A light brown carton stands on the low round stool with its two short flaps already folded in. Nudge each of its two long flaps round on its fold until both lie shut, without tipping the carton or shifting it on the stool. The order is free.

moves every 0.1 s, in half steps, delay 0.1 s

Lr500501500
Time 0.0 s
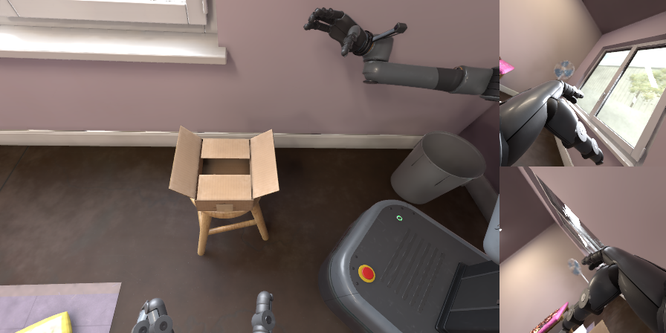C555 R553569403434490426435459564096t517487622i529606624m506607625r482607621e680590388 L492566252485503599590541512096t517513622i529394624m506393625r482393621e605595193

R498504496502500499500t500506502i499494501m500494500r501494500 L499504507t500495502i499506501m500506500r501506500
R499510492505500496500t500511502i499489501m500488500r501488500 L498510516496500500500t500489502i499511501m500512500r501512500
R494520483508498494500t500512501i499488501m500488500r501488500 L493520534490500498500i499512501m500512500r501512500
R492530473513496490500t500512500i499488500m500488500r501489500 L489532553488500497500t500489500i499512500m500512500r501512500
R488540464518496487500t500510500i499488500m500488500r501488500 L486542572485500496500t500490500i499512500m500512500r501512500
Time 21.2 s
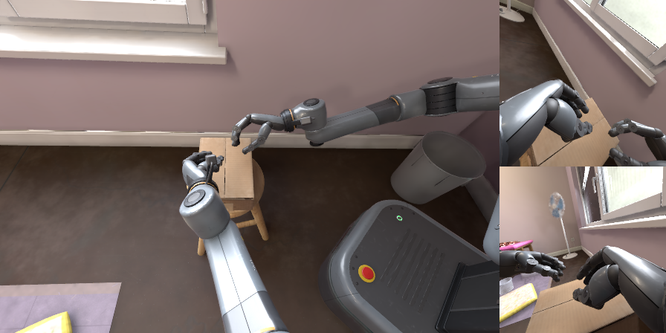C555 R499625356442557442420472553024t517527624i525567625m506566625r486566620e634594380 L481623342546544577589472463023t517473624i525433625m506433624r486434621e520561224

R573448522t500482500i502517500m500517500r498520500 L500448445t500518500i502483500m500483500r498480500e514446459
R565458519t500482500i502517500m500519500r498517501 L499458450t500518500i502482500m500483500r499483501
R550474513t500484500i502518500m500521500r498517500 L500472461t500517500i501484500m500482500r498481500
R530486508t500483498i501514499m500520499r498519500 L499484478t500517498i502484499m500482500r498480500
R513494505i501508499m500513500r499514499 L499494492t500512498
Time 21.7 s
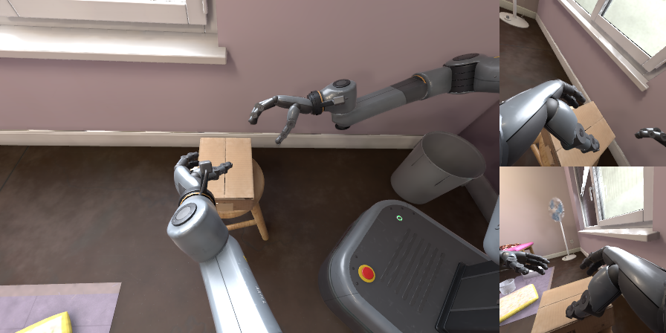C555 R516613361442558443420472553080t517499624i528596625m506594625r483592622e650586393 L481611330546545577589472463080t517501624i528405625m506405625r483408622e524547214

Ri500504498r499509499 Li501494499
Rm500502500
hold
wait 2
L502500499
hold
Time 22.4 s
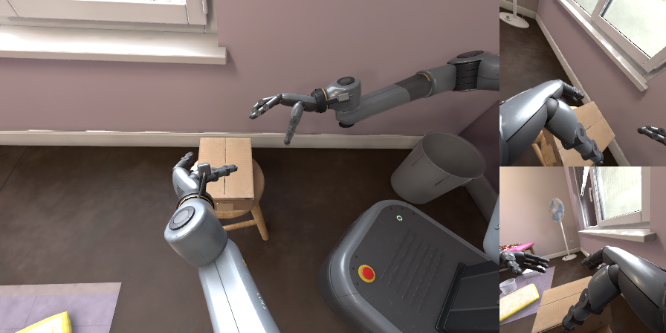C555 R518613362442557442420472553096t517487622i529602625m506607625r482607621e652585393 L481610329546544577589472463096t516513622i529395624m506393625r482393622e524547213

hold
hold
hold
hold
hold
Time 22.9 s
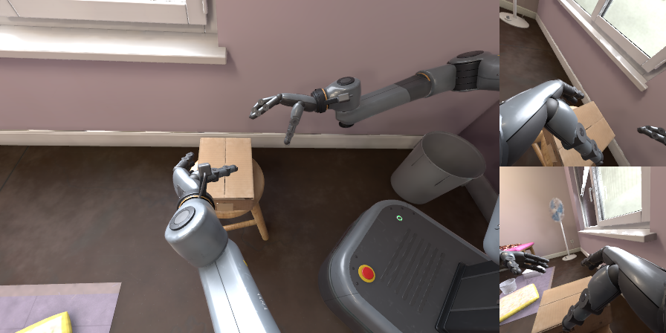C555 R517613362442557442420472553096t517487622i529602625m506607625r482607621e652585393 L481610328546544577589472463096t516513622i529395624m506393625r482393622e524547213

hold
hold
hold
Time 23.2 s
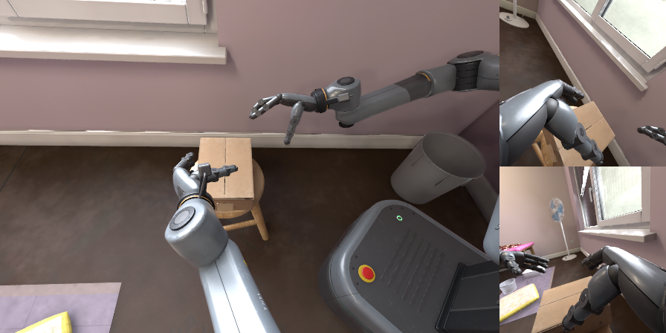C555 R517613362442557442420472553096t517487622i529602625m506607625r482607621e652585393 L481610328546544577589472463096t516513622i529395624m506393625r482393622e524547213

hold
hold
hold
hold
hold
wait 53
done
